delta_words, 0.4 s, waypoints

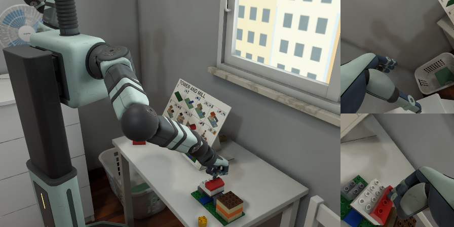R 158 689 900, 3 100 3, 85 -4 53, 0, tips 18 36 68, 16 33 102, 5 37 62, -8 34 56. L -483 326 1486, 0 100 0, -67 0 -75, 81, tips 13 10 103, 18 -89 104, 3 -90 105, -11 -90 102. Base. Camera 792, -1 43 90, 100 1 0

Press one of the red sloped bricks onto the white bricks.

R left 9 down 21 near 5 tipnear 1 tipleft 1t501501500i497519506m500500500r500500500 L right 1 up 1 tipaway 0 B500500500
